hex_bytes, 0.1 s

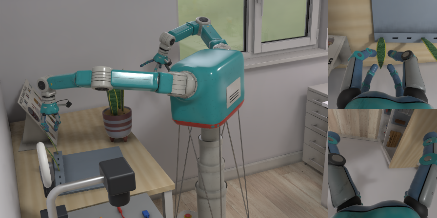R -81 663 2342, -35 93 9, -91 -37 19, 126, tips 0 -94 107, 94 0 109, 0 95 109, -95 0 109. L -562 741 1792, -6 100 -1, 87 4 -49, 36, tips 0 25 123, 26 0 123, 0 -25 123, -25 0 123. Base. Camera 920, -2 35 94, 100 5 0

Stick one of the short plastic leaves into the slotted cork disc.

8008008008008008000008008008008008008008008008008008008007BC7A7839800800800B57800800800800800800800800800800800800800800800
